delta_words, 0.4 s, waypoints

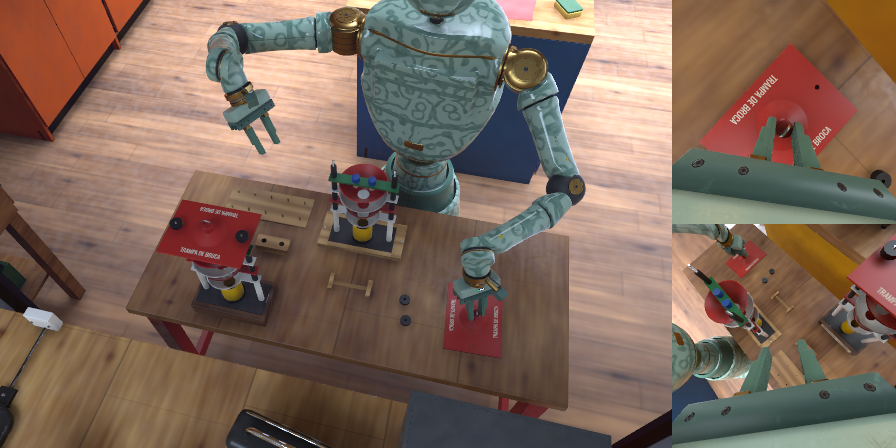R -194 971 909, 38 85 -37, -69 0 -72, 36. L 335 1329 622, 11 94 -33, -95 0 -33, 23. Base. Camera 1365, -2 82 57, 100 3 0

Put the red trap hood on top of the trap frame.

R right 0 L up 54 away 1 tipaway 0 close 10 B500500500
